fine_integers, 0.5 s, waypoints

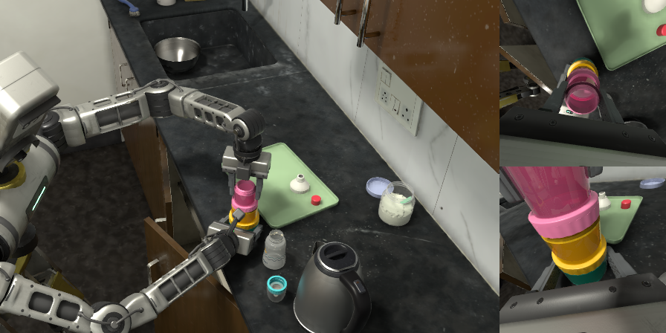R 539 219 24, 23 89 -39, 97 -25 0, 78. L 540 225 137, 0 0 -100, 99 -10 0, 55. Base. Camera 638 -936 1207, -6 76 -65, 99 11 4
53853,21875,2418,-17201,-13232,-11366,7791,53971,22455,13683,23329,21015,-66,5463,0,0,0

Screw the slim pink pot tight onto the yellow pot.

53837,21868,2439,-17203,-13288,-11325,6901,53977,22449,13533,26755,16459,-57,4951,-9,1,1
